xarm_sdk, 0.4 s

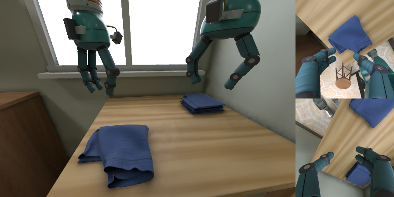R 462 -76 995, 1 0 -100, 55 84 1, 54, tips 0 -36 145, 12 35 146, -12 35 147. L 408 190 974, 2 1 -100, -37 -93 -2, 43, tips 0 31 146, 12 -30 147, -12 -30 147. Base. Head 13 23. Camera 197 21 1045, 90 21 -38, 23 -97 0
right.set_servo_cartesian([462.2, -75.7, 994.8, 179.6, 0.6, 146.6])
right.set_gripper_position(365)
right.move_thumb(0.0, -36.1, 145.4)
right.move_index(11.5, 35.3, 146.3)
right.move_middle(-11.5, 35.1, 146.6)
left.set_servo_cartesian([407.5, 190.2, 974.2, -179.1, -1.1, -21.8])
left.set_gripper_position(292)
left.move_thumb(0.0, 30.8, 145.6)
left.move_index(11.5, -29.5, 146.7)
left.move_middle(-11.5, -29.5, 146.9)
base.move(0.0, 0.0, 0.0)
head.move(13.0, 22.6)

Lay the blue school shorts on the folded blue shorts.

right.set_servo_cartesian([461.5, -72.0, 992.7, 179.6, 0.5, 140.8])
right.set_gripper_position(376)
right.move_thumb(0.0, -37.1, 145.4)
right.move_index(11.5, 35.7, 146.3)
right.move_middle(-11.5, 35.8, 146.7)
left.set_servo_cartesian([435.1, 213.8, 982.6, -179.7, -0.4, -14.7])
left.move_index(11.5, -29.1, 146.7)
left.move_middle(-11.5, -29.4, 146.9)
